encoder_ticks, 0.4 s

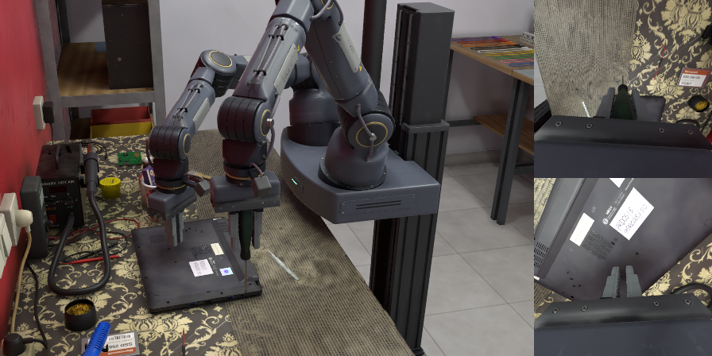R joints -29 91 43 41 -62 78 -74, 495 227 60, 0 0 -100, 68 73 0, 10. L joints -5 31 -60 88 15 60 37, 396 507 195, 0 0 -100, 100 1 0, 26. Torso joints 498. Base. Camera 588 1452 747, -22 -89 -41, -97 23 1
1722,3081,2536,2520,1344,2935,1209,10,1993,2400,1363,3052,2221,2731,2469,26,498,0,0,2048

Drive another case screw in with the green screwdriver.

1750,3077,2555,2551,1317,2931,866,10,1992,2400,1363,3051,2221,2732,2470,0,498,0,0,2048
